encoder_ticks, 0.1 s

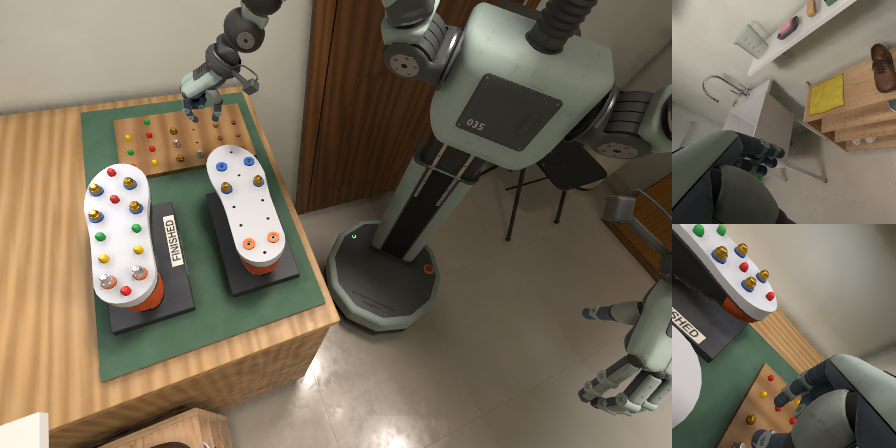R joints 157 18 -63 125 -17 9 -4, 306 -559 210, 0 1 -100, 61 -80 0, 15, tips 13 20 104, 13 59 105, 6 36 62, -8 34 55. L joints 150 21 49 97 55 -18 -17, 545 136 380, 0 0 -100, -100 0 0, 81, tips 13 10 103, 18 -89 104, 3 -89 105, -11 -90 102. Torso joints 810. Base. Camera 750 -158 737, -53 -8 -84, -38 91 15
3835,2257,1336,3472,1856,2154,2007,15,13,20,104,13,59,105,6,36,62,-8,34,55,3754,2288,2604,3148,2679,1848,1857,81,13,10,103,18,-89,104,3,-89,105,-11,-90,102,810,0,0,2048

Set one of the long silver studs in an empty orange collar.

3787,2357,1251,3398,1694,2151,1846,15,13,20,104,13,59,105,6,37,62,-8,33,55,3754,2288,2604,3147,2680,1847,1856,81,13,10,103,18,-89,104,3,-89,105,-11,-90,102,810,0,0,2048
